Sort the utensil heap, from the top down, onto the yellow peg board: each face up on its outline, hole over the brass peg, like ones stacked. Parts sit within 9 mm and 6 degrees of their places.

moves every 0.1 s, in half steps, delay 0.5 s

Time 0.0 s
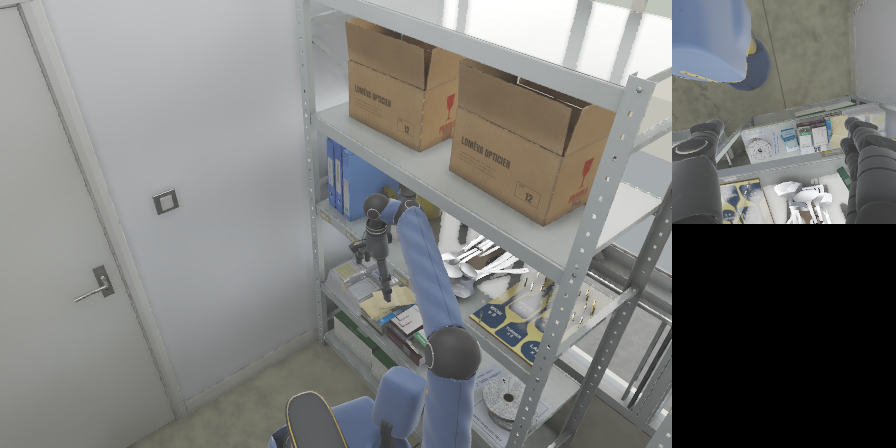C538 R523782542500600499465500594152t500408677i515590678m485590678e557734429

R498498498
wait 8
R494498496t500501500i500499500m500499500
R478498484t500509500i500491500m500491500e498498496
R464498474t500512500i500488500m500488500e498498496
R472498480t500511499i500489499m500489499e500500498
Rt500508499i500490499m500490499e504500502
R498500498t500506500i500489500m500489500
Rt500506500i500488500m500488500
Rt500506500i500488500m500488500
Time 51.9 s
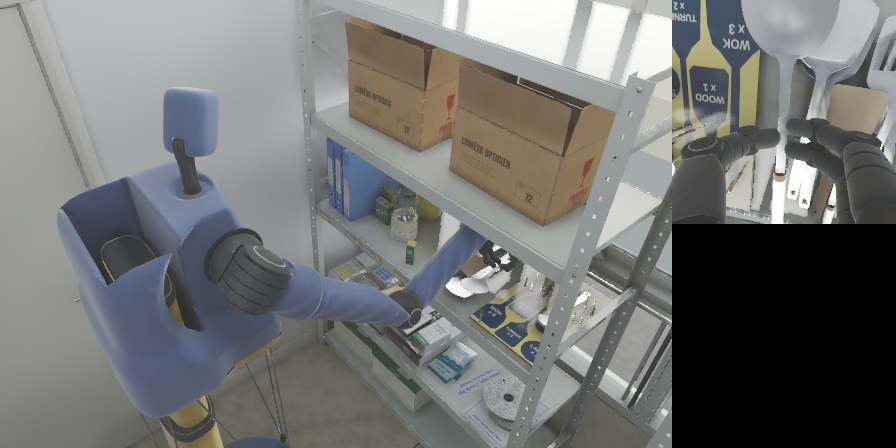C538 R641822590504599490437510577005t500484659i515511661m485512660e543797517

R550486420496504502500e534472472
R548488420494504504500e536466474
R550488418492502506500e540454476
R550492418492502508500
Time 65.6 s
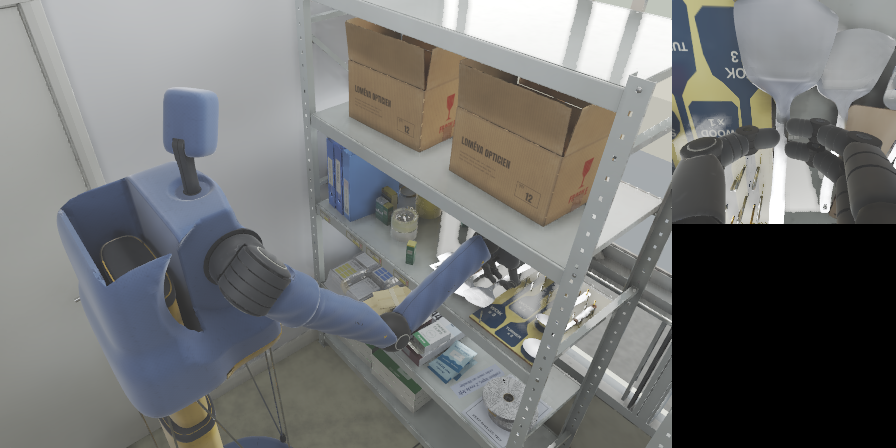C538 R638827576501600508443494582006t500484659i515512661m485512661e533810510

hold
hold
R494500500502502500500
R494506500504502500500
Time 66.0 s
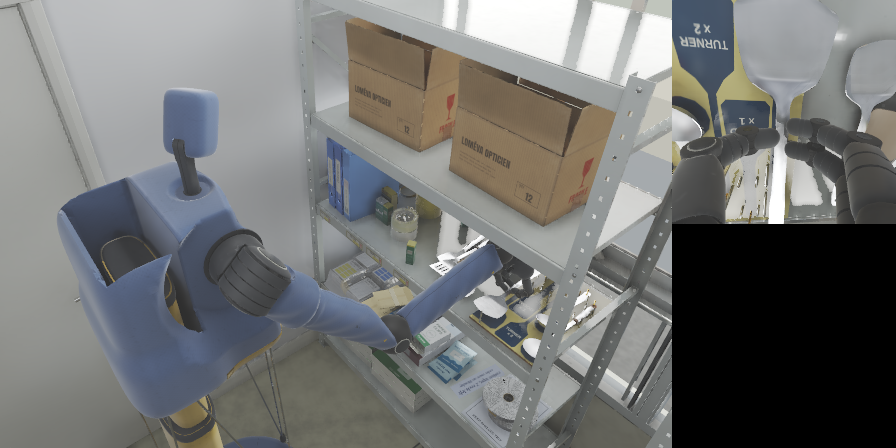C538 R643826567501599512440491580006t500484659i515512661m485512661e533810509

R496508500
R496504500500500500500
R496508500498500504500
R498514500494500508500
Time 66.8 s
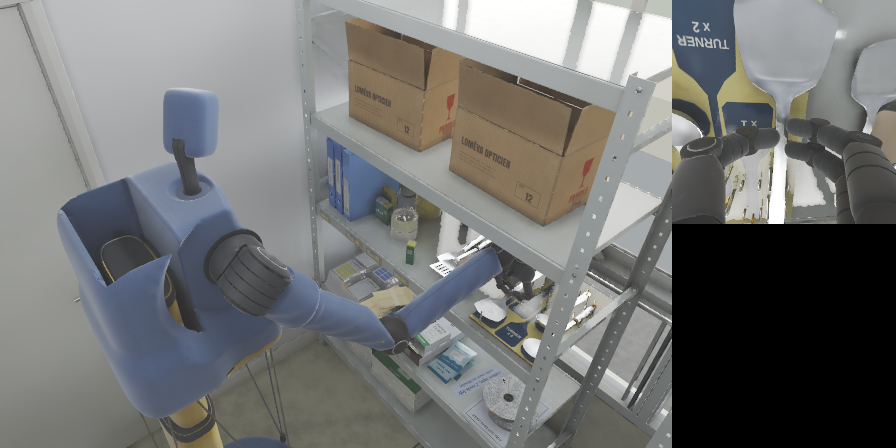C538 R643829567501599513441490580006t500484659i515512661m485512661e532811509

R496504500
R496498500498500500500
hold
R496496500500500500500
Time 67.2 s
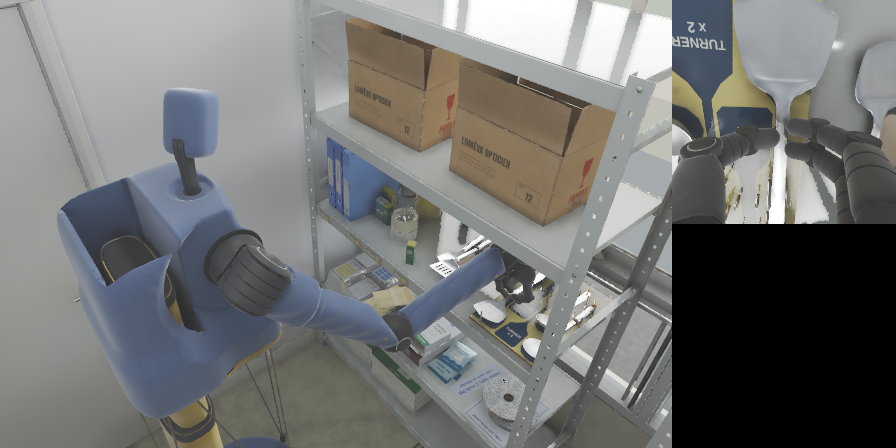C538 R643834567494600507442490581006t500484659i515512661m485512661e535808509

Rt500507497i500493496m500494497
Rt500502499i500498499m500498499
Rt500499500i500501500m500501500
Rt500498500i500502500m500502500
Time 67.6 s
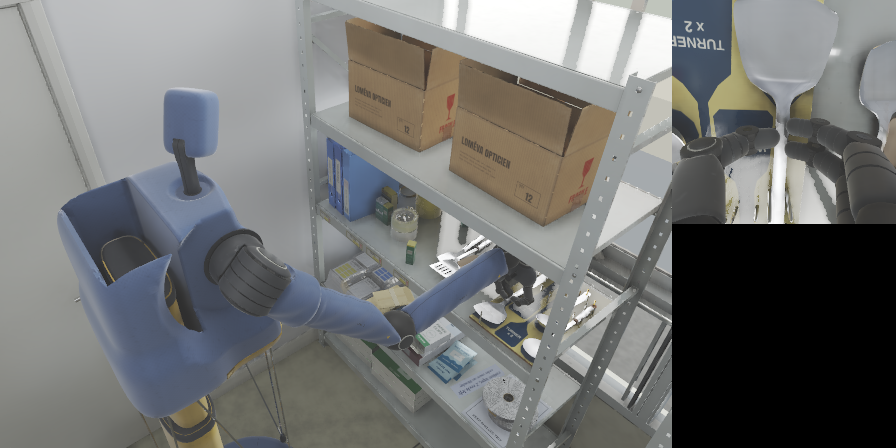C538 R643835567491599506442490581006t500484659i515512661m485512661e536807510

Rt500496500i500504500m500504500
Rt500495500i500505500m500505500
Rt500492500i500510500m500510500
Rt500495499
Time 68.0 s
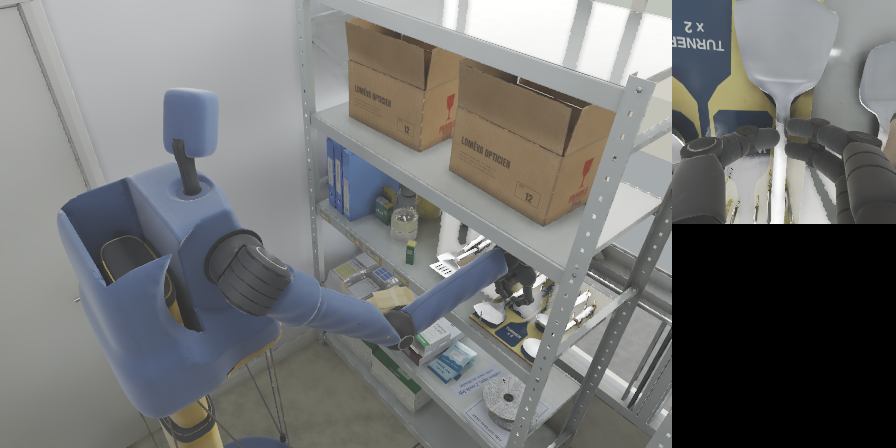C538 R643835567491599506442490581006t500483659i515512661m485512661e536807510

Rt500498499
Rm500502499
hold
hold
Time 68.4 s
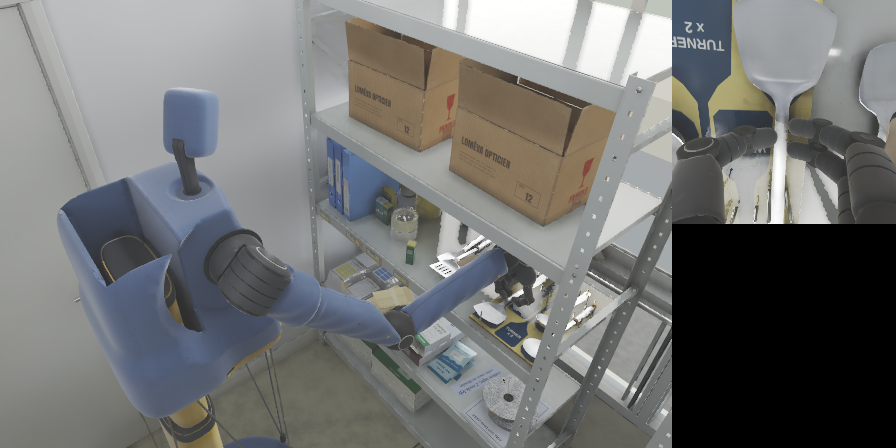C538 R643835567491599506442490581013t500480659i515515661m485515661e536807510

hold
hold
R498486502504500496500
R496476504506500492500
R484478522508500496500
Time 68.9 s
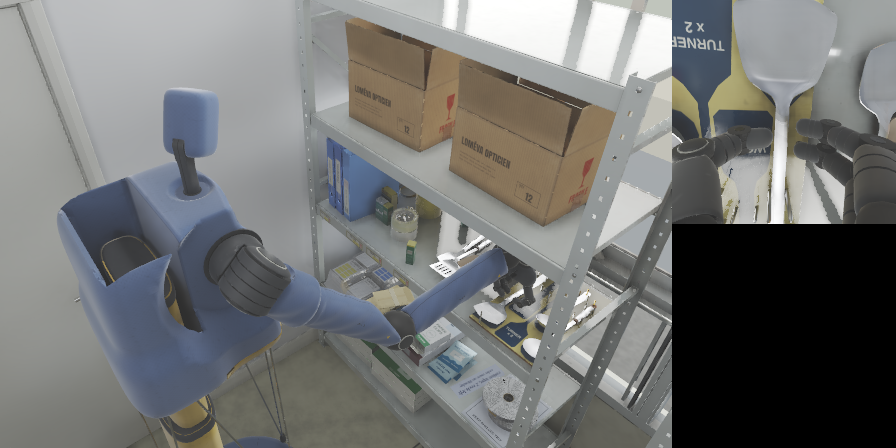C538 R643835567491599506442490581025t500475658i515523661m485523660e536807510

R472488544510498502500
R464496566512498506500
R458500578512498508500
R454500582512498510500
R454502580514498512500
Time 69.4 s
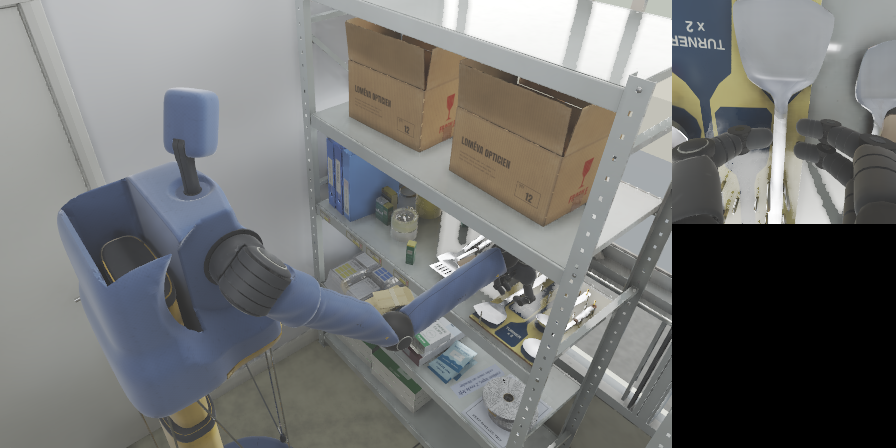C538 R642832569494599510442488580025t500475658i515523661m485523660e534809511

R458502574510498512500e488478550
R462502566506498510500e496476538
R472500550502500506500
R478500534500500504500
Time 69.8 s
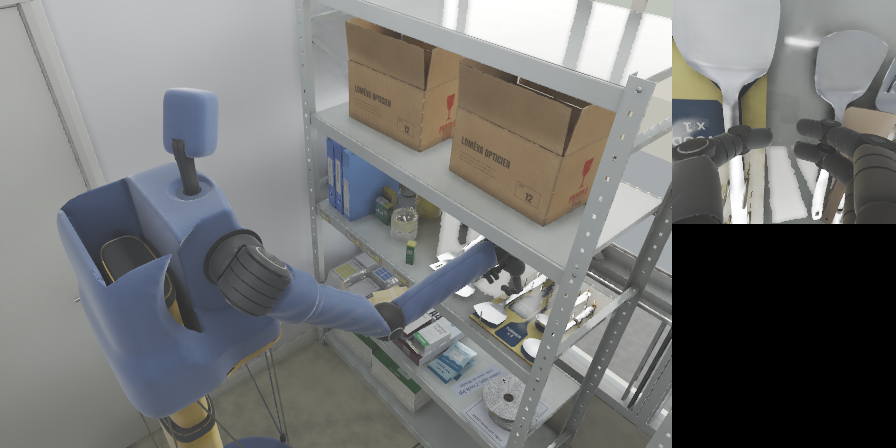C538 R633832585487597519441477578025t500475658i515523661m485523660e528808523

R488498518
hold
hold
hold
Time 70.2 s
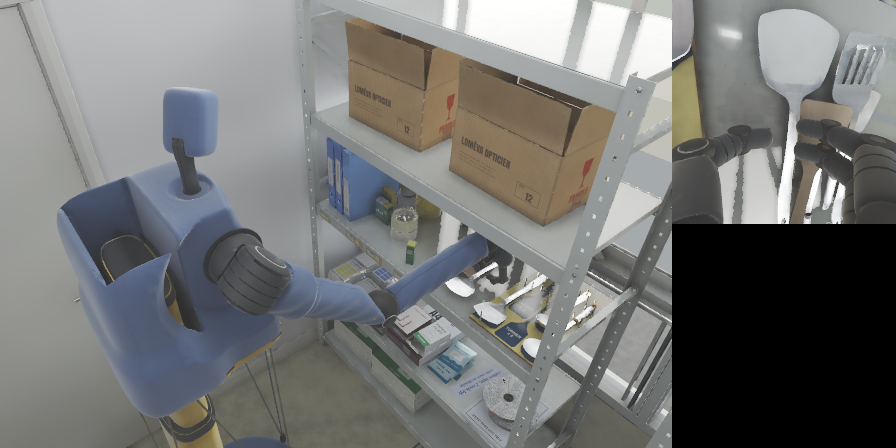C538 R625834599480595524443469576025t500475658i515523661m485523660e525804531

R496508498
R498518498
R498520500
R498514500
R498508496
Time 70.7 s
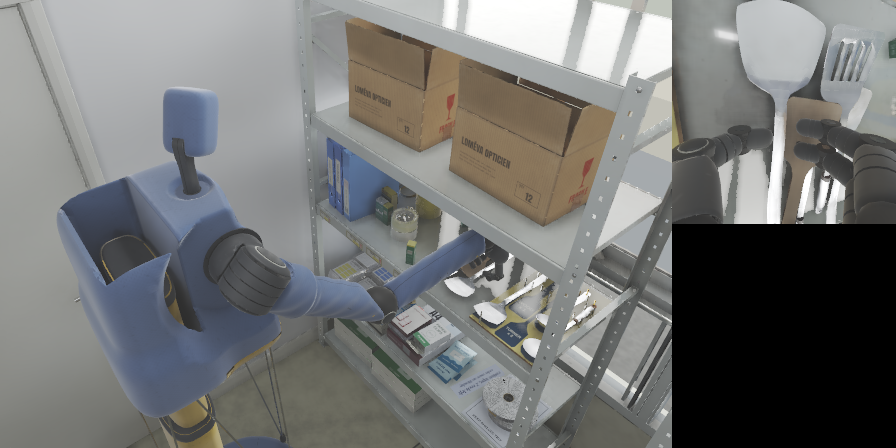C538 R624834601479595523443468576025t500475658i515523661m485523660e524804532

R502502490498500498500
R508496486496500496500
R510494484492500494500
R508494486490500492500
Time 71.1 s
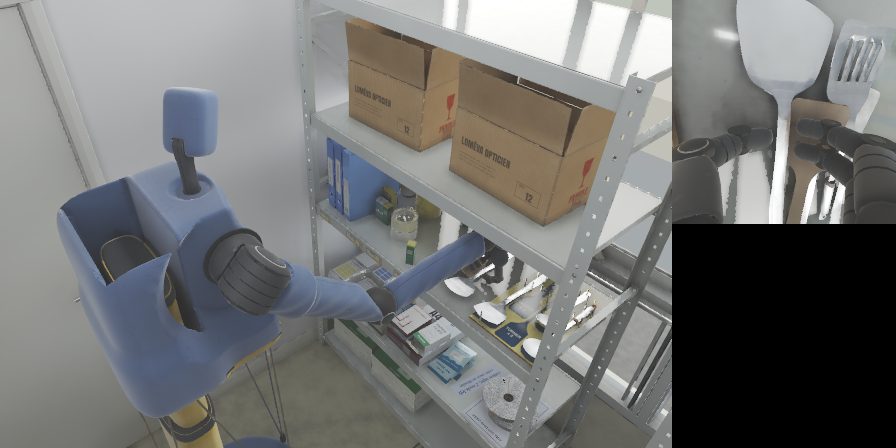C538 R624837601479595523443468576025t500475658i515523661m485523660e524804532

R506496486488500492500i500499499
R506496490488500490500
R506494490488500490500
R504494492488500490500
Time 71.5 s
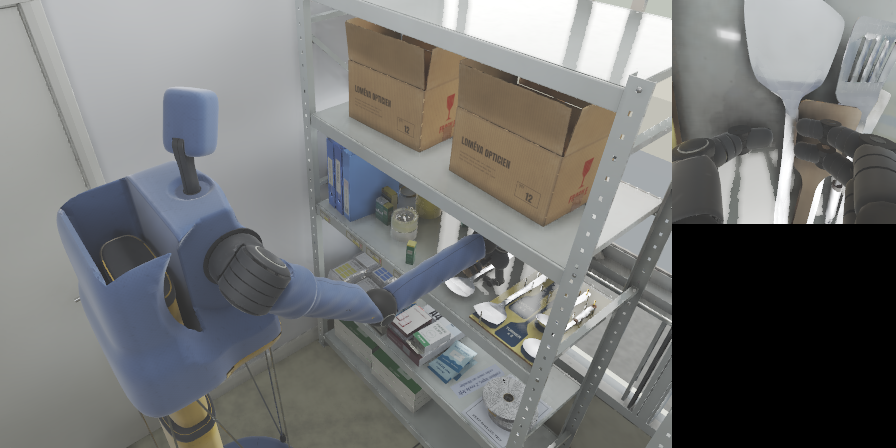C538 R626839599480596521442471576025t500475658i515524661m485523660e525805530

R502496494488500490500i500499500
R500496494488500490500
R500496494488500492500
R500498496
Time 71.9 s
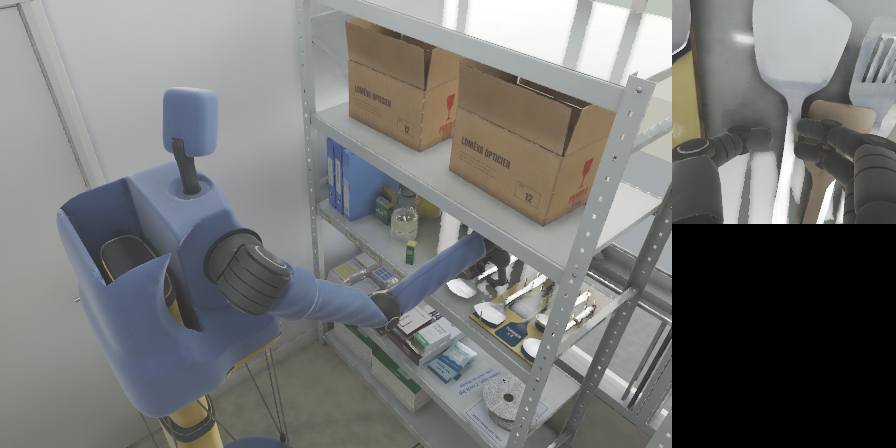C538 R628838596487598513441482579025t500475658i515523660m485523660e528806525

R500498498498500498500
hold
R496498500
hold
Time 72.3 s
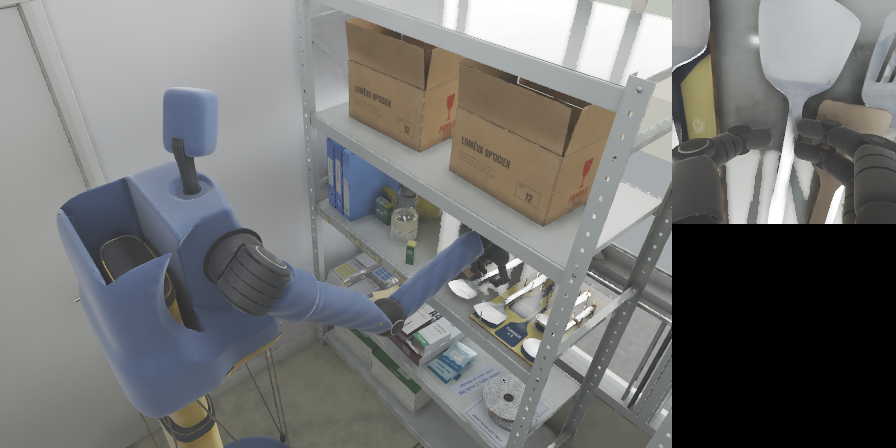C538 R629838595494600504440493580025t500475658i515523660m485523660e529807521

R494498502500502500500
R492498506498504500500i500500501
R492496508498506498500
R492496506498506498500
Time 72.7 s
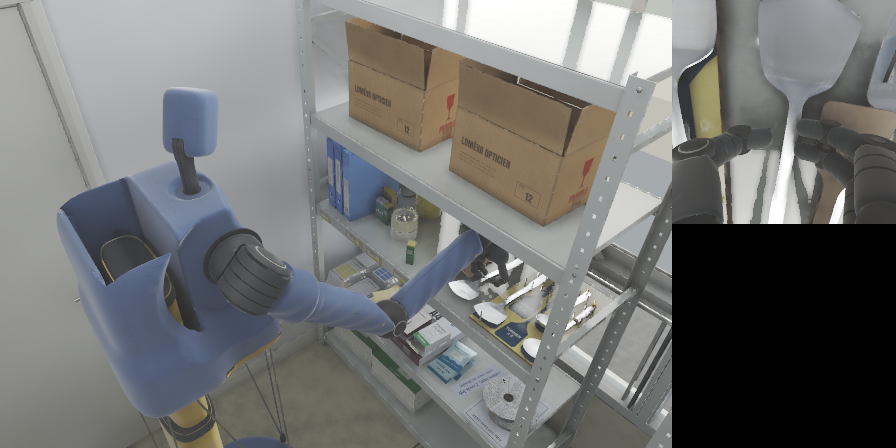C538 R630838594496600501440497580025t500475658i515523659m485523660e531806520

R492496506500506498500
R492496506500506500500
R494500504
R496504502
R496502502
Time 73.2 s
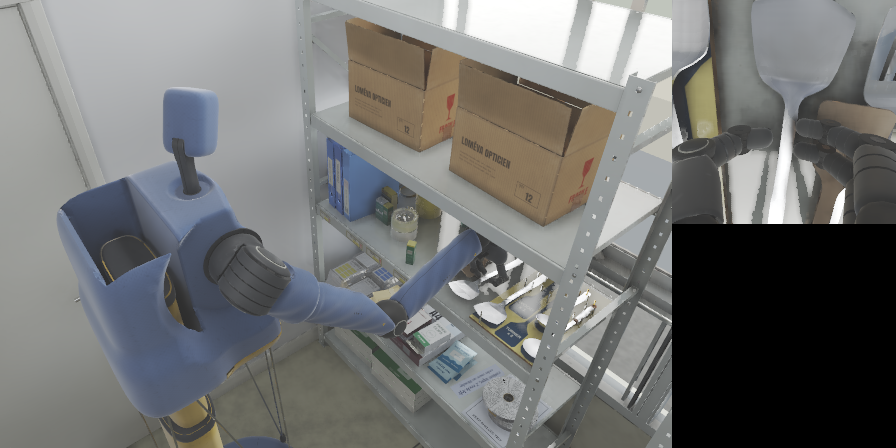C538 R629838595496600500442497582025t500475658i515523660m485523660e531806520

hold
hold
hold
Rt500505500i500495500m500495500
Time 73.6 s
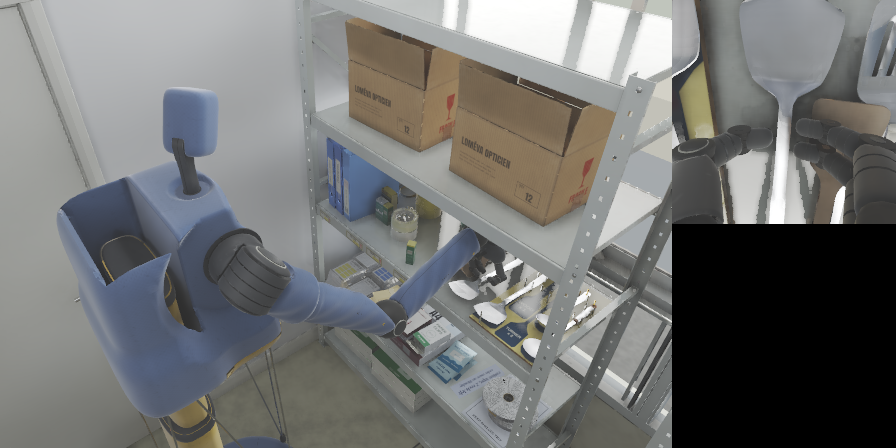C538 R628838596496600500445498584025t500475658i515523660m485523660e530806520

hold
Ri500495499
Rt500503500i500495500m500495500
Rt500503500i500495500m500495500
Rt500503500i500495500m500495500
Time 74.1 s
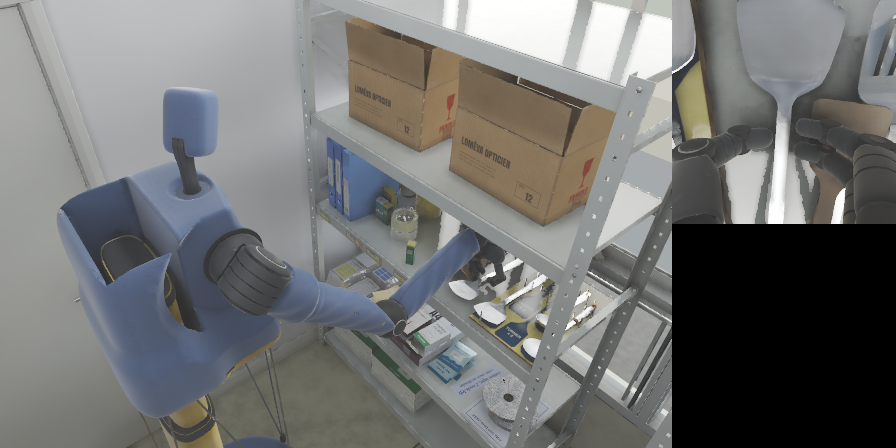C538 R628839596496600500445498584025t500476658i515523660m485523660e530807521

Rt500504500i500495500m500495500
Rt500499500i500499500m500495500
Rt500500499i500499499m500500499
Rt500503498i500497498m500499499
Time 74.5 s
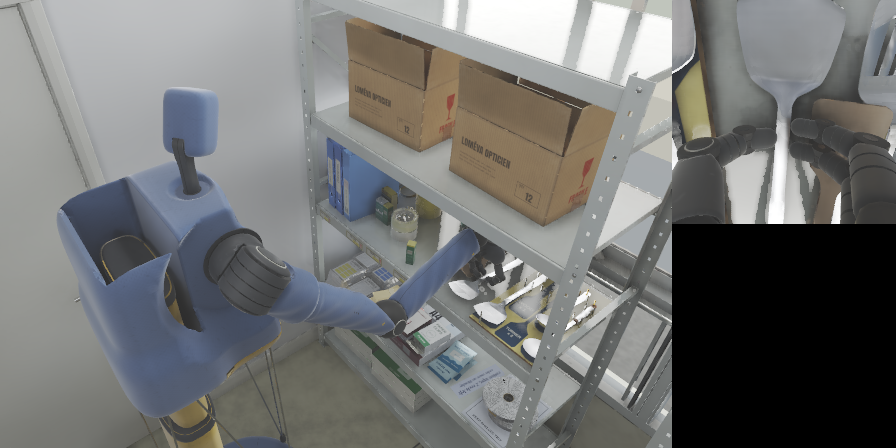C538 R628839596496600500445498584012t500482659i515515660m485516660e530807521

hold
Rm500498499
hold
hold
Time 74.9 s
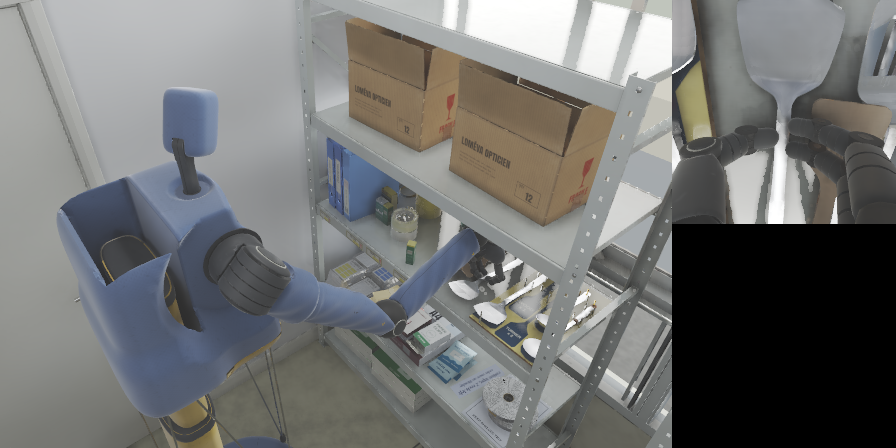C538 R628839596496600500445498584008t500482659i515513661m485512660e530806521

R496496500
R496492500
R498484500
R498476500
R496472500
R496470500
R498474502
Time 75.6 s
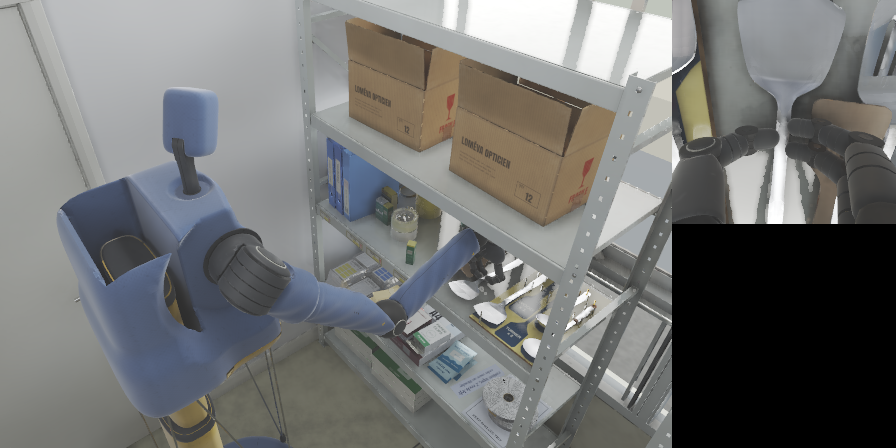C538 R628839596496600500445498584007t500483658i515513660m485513660e530807520

R498484502
hold
hold
R502492486500500498500
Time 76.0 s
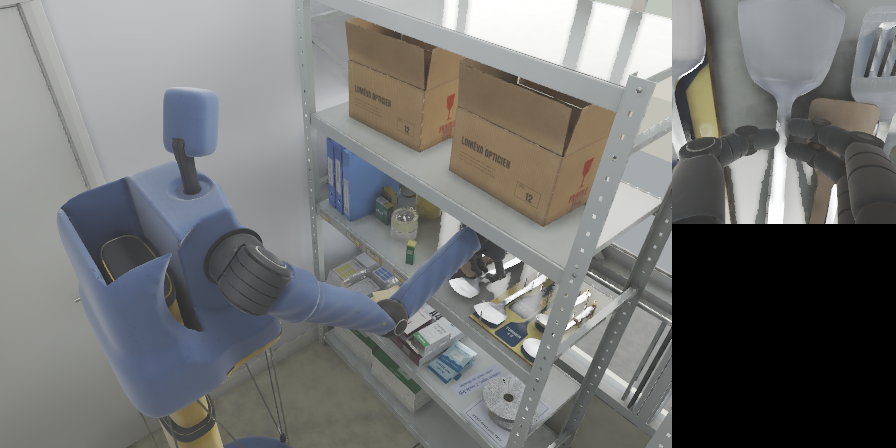C538 R628834596496600500445498584007t500483658i515513660m485513660e531806520

R510486472500500496500
R520480454502498496500
R526476440502496494500
R530476430502494494500e518506460
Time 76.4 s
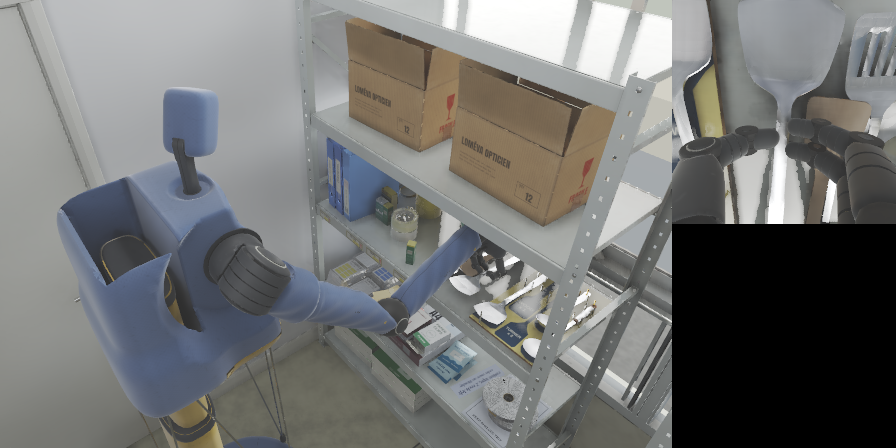C538 R628833596496600500445498584007t500483658i515513660m485513660e532805521

R532478428502494494500e516504462
R532482430502494494500e510504466
R528486436502496494500i500497499m500497498
R522490450502498494500
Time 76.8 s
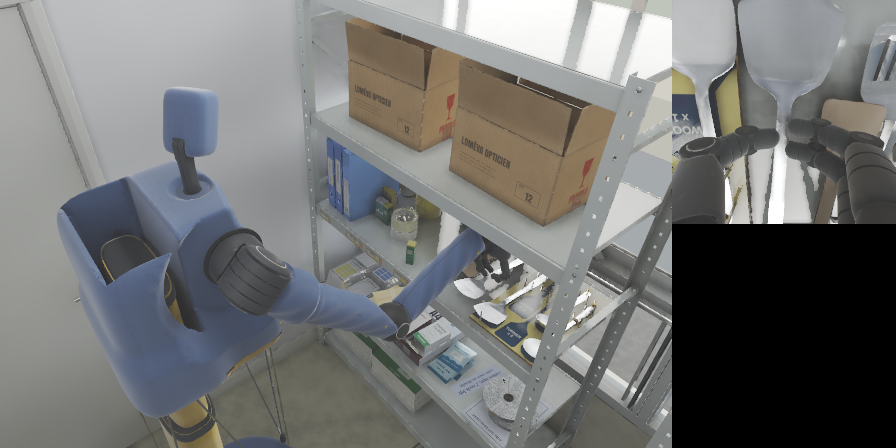C538 R633829587500600501444499583007t500483658i515513660m485513660e533807515

R514494464502498494500
R504496482
R500496494
hold
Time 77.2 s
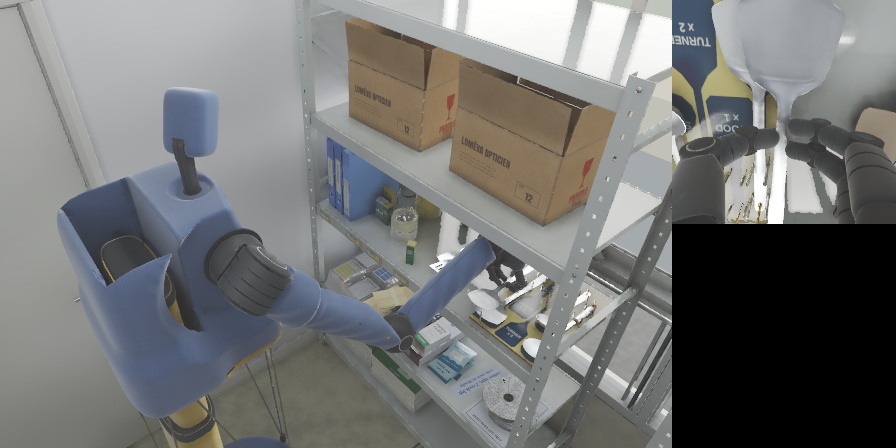C538 R640827574504600504440499580007t500483658i515513660m485513660e535809508

hold
R496500502
R498504502500502502500
R498506500
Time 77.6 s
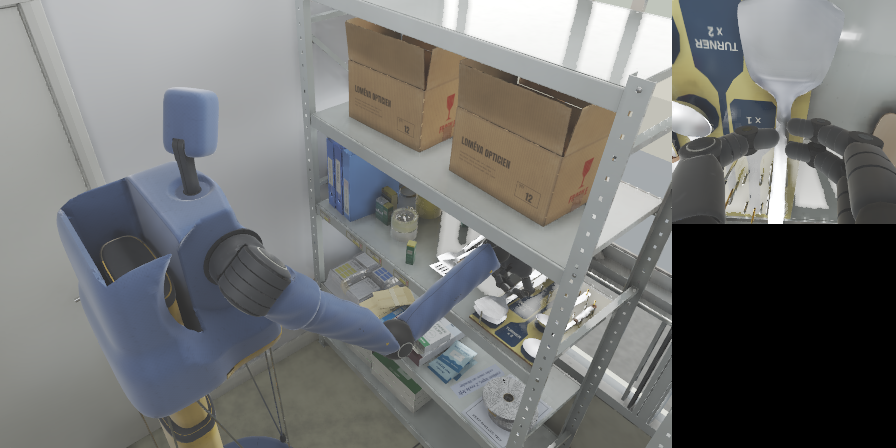C538 R643826567506600505440500580007t500483659i515512660m485512659e534811504

R498504500
R496508500500500502500
R496510500498500504500
R496512500494500506500
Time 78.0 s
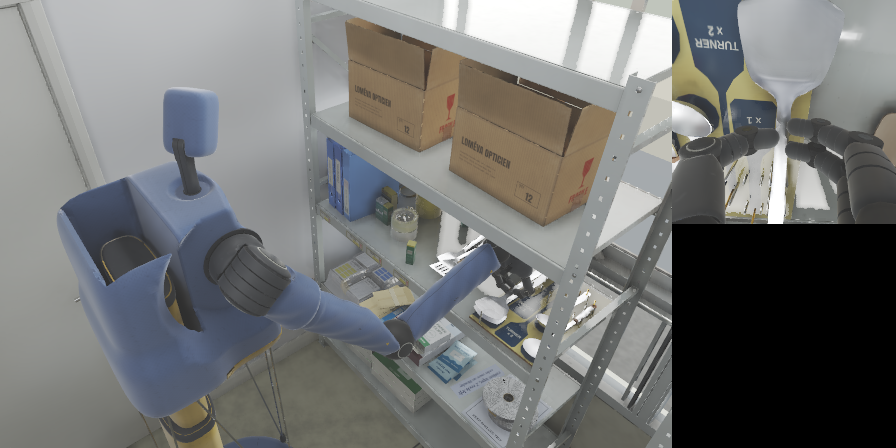C538 R643827567506600505440500580007t500483659i515512660m485512659e534811504

R496512500494500508500
R498514500494500508500
R498512500494500508500
R496504500
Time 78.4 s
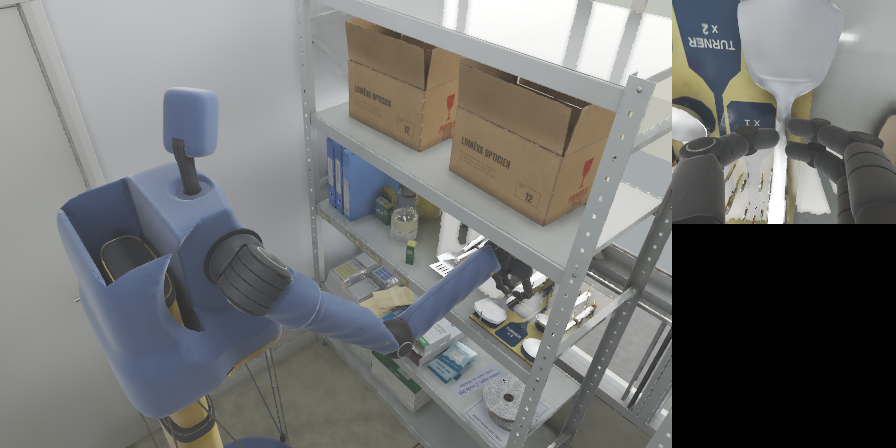C538 R643829567504600505440499580007t500483659i515512660m485512659e534811505

hold
hold
hold
Rt500502499i500498499m500498499
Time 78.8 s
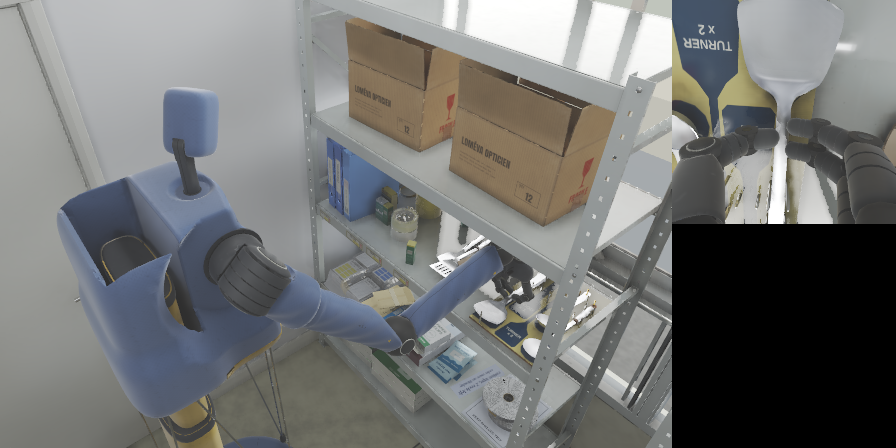C538 R643834567498600499440499580007t500483659i515512660m485512659e537808506

Rt500501500i500499500m500499500
Rt500499500i500501500m500501500
R498496500t500498500i500502500m500502500
Rt500496500i500504500m500504500
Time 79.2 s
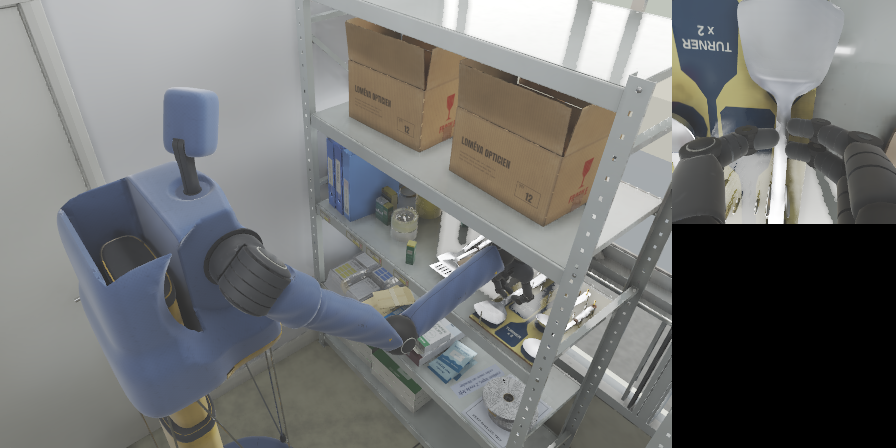C538 R643834567497600499440499580007t500483659i515512660m485512659e537808506

Rt500495500i500506500m500506500
Rt500494500i500509500m500508501
hold
Rm500505501
Rm500502500
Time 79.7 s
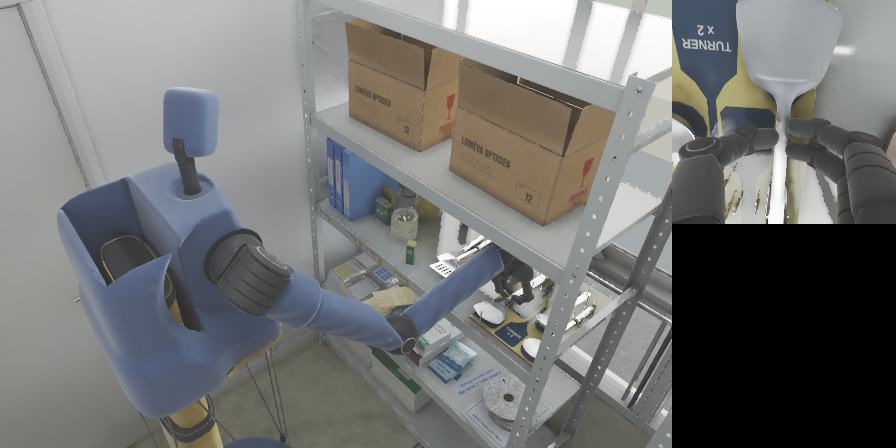C538 R643834567497600499440499580009t500482659i515513660m485513659e537808506

hold
hold
hold
Rt500501500
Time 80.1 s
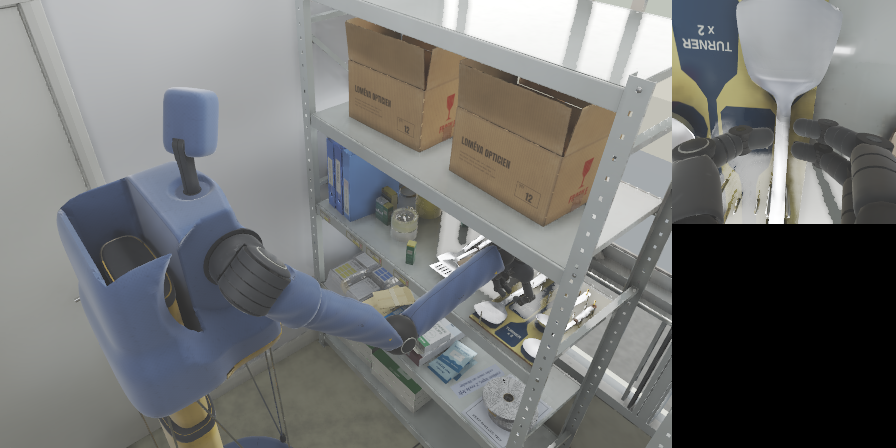C538 R643834567497600499440499580022t500476659i515521660m485521660e537808506

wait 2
R496484504502500498500
R496474514506500496500
R498478540508500500500
R498490568510502508500
R500498590512504512500
R500500602514504514500
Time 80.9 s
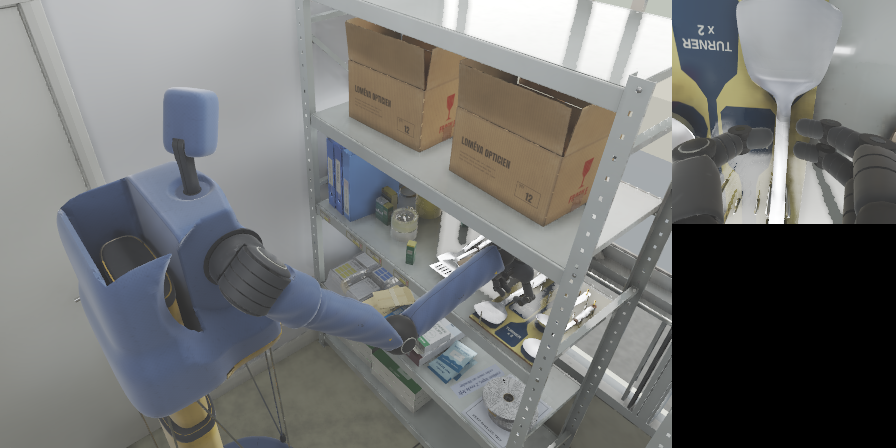C538 R643833567498600500440499580024t500476659i515523661m485522660e537808506

R500498608516504514500
R500498608518504514500
R498500604518504514500
R498500602518504512500
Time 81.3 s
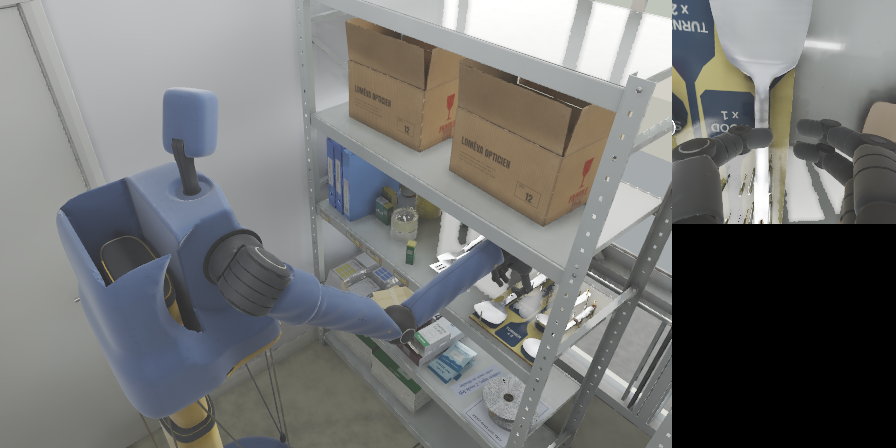C538 R643831578494600506441491581024t500476659i515523661m485522660e537805513

R498500598514504510500
R496500590510504506500
R496500570506502502500e528416532
R496500546504502500500e526430520
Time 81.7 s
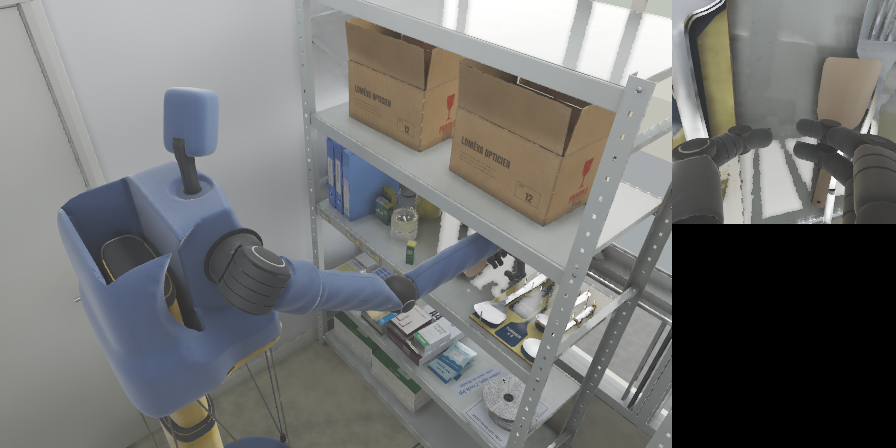C538 R644832601482597518446475580024t500476659i515523661m485522660e538791531

R498496522e520456506
Re512478500
R496496498
hold
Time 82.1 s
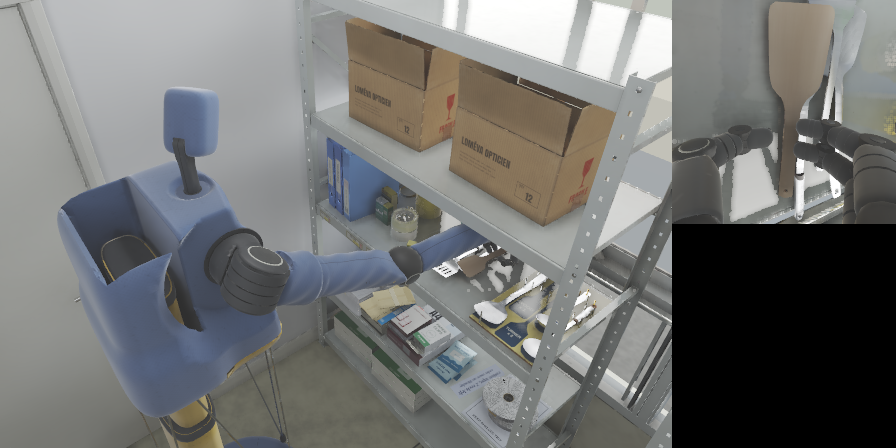C538 R643833624474593527450463579024t500476659i515523661m485522660e544769546

R496498498t500497500i500503500m500504500
R498506496500500498500
R498516494m500503500
R496518496
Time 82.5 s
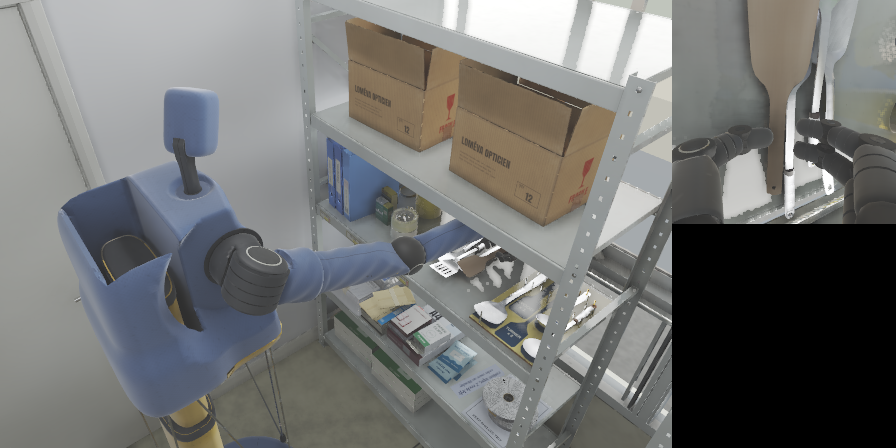C538 R643833627474592528451462579024t500476659i515523661m485522660e545766547

R492514498
R492506500
hold
R496496498
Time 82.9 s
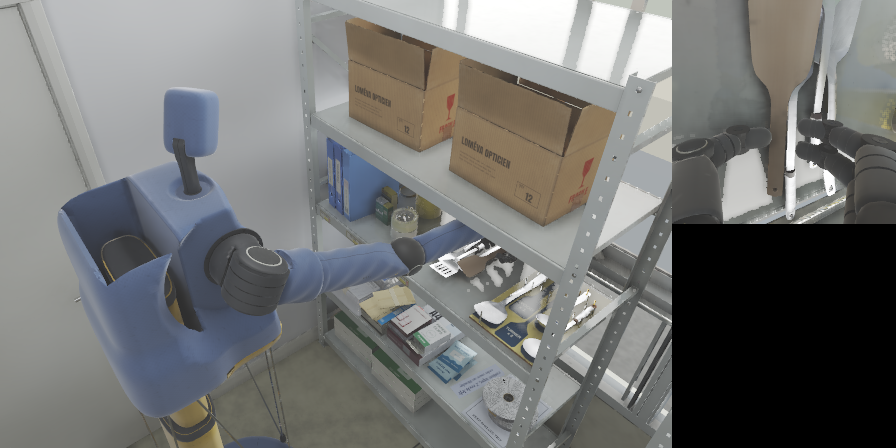C538 R643835627475593528451463579030t500473659i515526661m485526660e544767547

hold
hold
hold
hold
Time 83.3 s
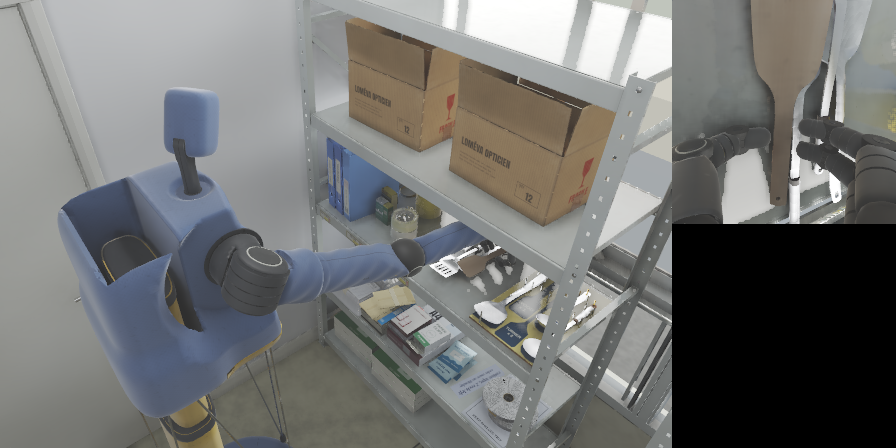C538 R643838627475593528451463579030t500473659i515526661m485526660e544767547

R494496496
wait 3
Rt500506500i500494500m500495500
hold
Ri500494500m500495500
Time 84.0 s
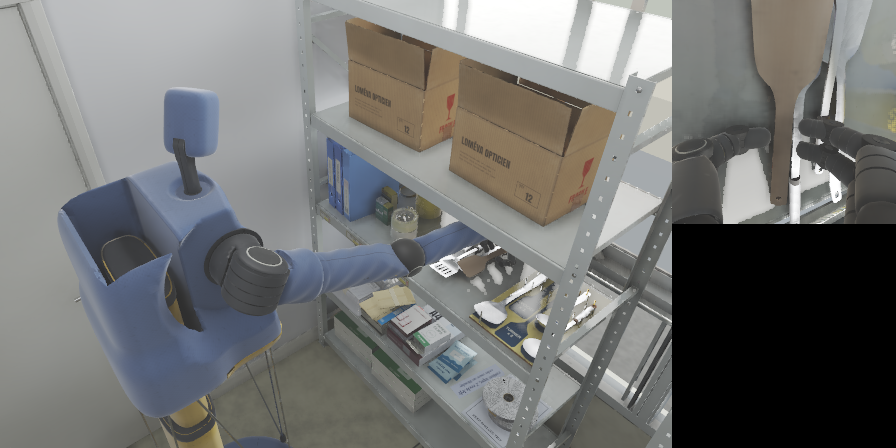C538 R643838627475593528451463579030t500473659i515526661m485526660e544767547

Rt500503500i500494500m500495500
Rt500498500i500499499m500495500
Rm500498500
Rt500503498i500496498m500498499
Rt500506497i500495498m500498498
